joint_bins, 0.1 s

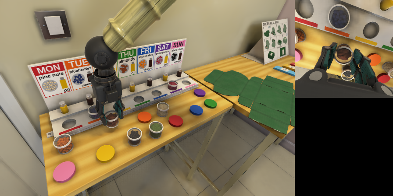R joints 125 1 38 94 -43 -47 71, 739 88 935, 0 0 -100, -26 -97 0, 50. Torso joints 648. Base. Camera 389 300 1328, 51 -60 -62, -73 -68 5

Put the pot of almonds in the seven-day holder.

129 135 125 131 126 128 124 105 128 128 128 128
